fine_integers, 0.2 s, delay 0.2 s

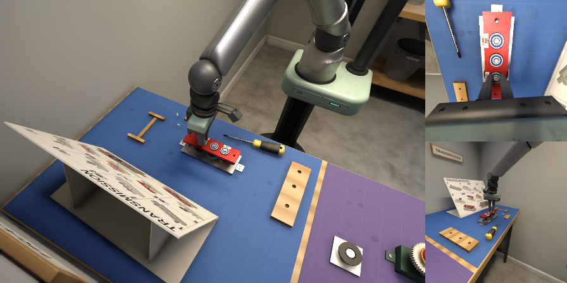R 576 -225 928, 0 -1 -100, 99 11 0, 15. Camera 977 -17 1496, -56 -25 -79, -45 89 5
57636,-22454,92791,20933,23336,-60,1514

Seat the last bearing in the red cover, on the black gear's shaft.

57644,-22456,92289,20963,23360,-108,1513
